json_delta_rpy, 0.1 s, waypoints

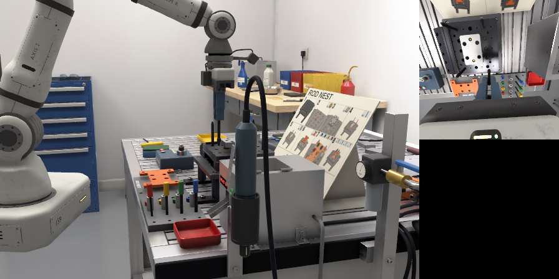R 547 122 1019, -1 -1 -100, 34 -94 0, 7. Camera 627 -976 1190, -9 97 -21, 100 9 -1

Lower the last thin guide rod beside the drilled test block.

{"arm": {"position": {"x": 2.9, "y": 5.7, "z": -12.2}, "rotation": {"roll": 0.5, "pitch": -0.6, "yaw": 0.5}, "grip": 0.00}}
